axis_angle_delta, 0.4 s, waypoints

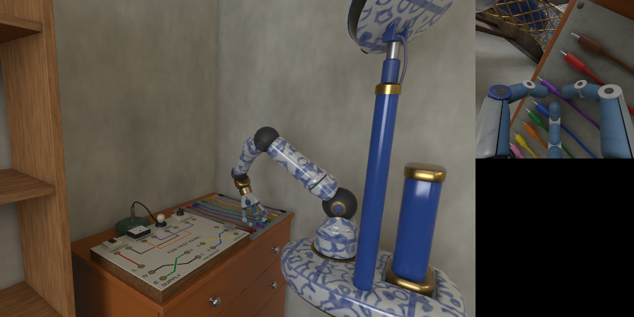R 433 -117 916, -48 0 -88, 88 0 -48, 23, tips 0 -20 133, 17 10 133, -17 10 133. Base. Camera -158 940 1439, 55 -81 -18, -82 -57 4

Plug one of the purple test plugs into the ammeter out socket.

position: -0.2 0.0 -1.7; rotation: -0.53 -0.68 0.50 0.1; gripper: 2.4; thumb: 0.0 0.0 0.0; index: 0.0 0.1 0.0; middle: 0.0 0.0 0.0
base: 0.0 0.0 0.0
